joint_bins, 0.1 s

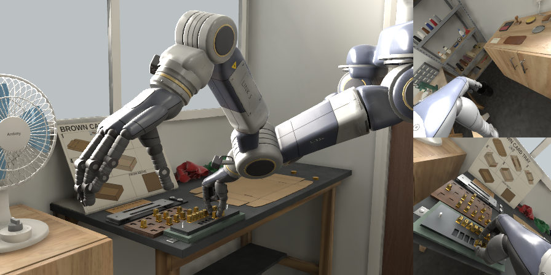R joints 32 50 -89 100 13 -103 93, 477 -131 44, 0 -3 -100, 81 -58 1, 7, tips 15 31 124, 16 60 126, 6 45 63, -10 42 56, -22 41 51. L joints -4 70 48 89 -47 -95 -22, 522 457 263, 0 0 -100, -77 -64 0, 96, tips 15 12 123, 21 -106 124, 4 -106 125, -13 -107 122, -28 -104 102. Torso joints 569. Base. Camera 337 976 406, 15 -98 -13, -99 -15 1

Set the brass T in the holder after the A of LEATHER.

128 129 130 129 129 126 127 21 128 130 128 128 128 128 128 128 130 128 127 131 128 127 130 128 128 128 128 128 128 128 255 128 128 128 128 128 128 128 128 128 128 128 128 128 128 128 128 128 128 128
